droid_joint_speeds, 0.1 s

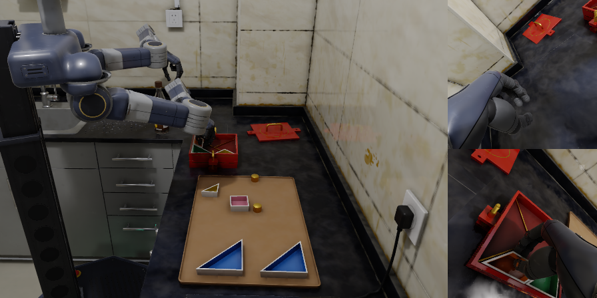R joints -3 72 -88 76 42 -98 104, 497 46 55, -10 1 -100, 89 -46 -9, 8, tips 14 35 125, 24 57 125, 6 59 125, -10 42 56, -22 42 51. L joints 11 91 83 68 -51 -104 -98, 514 481 201, 0 0 -100, -90 43 0, 18, tips 15 -31 124, 23 -64 126, 6 -64 125, -10 -40 66, -21 -39 60. Torso joints 550. Base. Camera 26 -1188 684, 37 81 -45, 91 -41 0

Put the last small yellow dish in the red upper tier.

[0.00, 0.04, 0.04, 0.01, 0.02, -0.04, -0.03, 0.90, 0.000, 0.000, 0.000, 0.000, 0.000, 0.000, 0.000, 0.000, 0.000, 0.000, 0.000, 0.000, 0.000, 0.000, 0.000, 0.00, 0.00, 0.00, 0.00, 0.00, 0.00, 0.00, 0.81, 0.000, 0.000, 0.000, 0.000, 0.000, 0.000, 0.000, 0.000, 0.000, 0.000, 0.000, 0.000, 0.000, 0.000, 0.000, 0.000, 0.000, 0.000, 0.00]
